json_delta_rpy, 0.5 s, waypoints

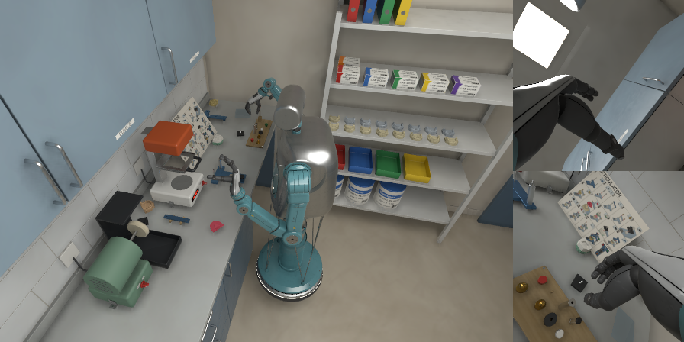R 260 -607 1092, 1 0 -100, 100 9 1, 30, tips 15 24 125, 24 69 126, 6 70 125. L 383 217 1345, 85 -6 52, 53 9 -84, 96, tips 15 12 123, 21 -106 124, 4 -106 125. Base. Camera 187 1136 2183, 2 -73 -68, -100 -2 -1

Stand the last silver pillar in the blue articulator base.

{"right": {"position": {"x": -8.6, "y": -11.5, "z": -113.0}, "rotation": {"roll": -0.1, "pitch": 0.4, "yaw": -5.1}, "thumb": {"thumb_x": 0.2, "thumb_y": 0.0, "thumb_z": 0.0}, "index": {"index_x": 0.0, "index_y": 0.3, "index_z": -0.5}, "middle": {"middle_x": -0.5, "middle_y": 0.6, "middle_z": 0.0}}, "left": {"position": {"x": 0.5, "y": -0.1, "z": -0.2}}, "base": {"forward": -0.1, "left": 0.1, "turn_left": 0.0}}
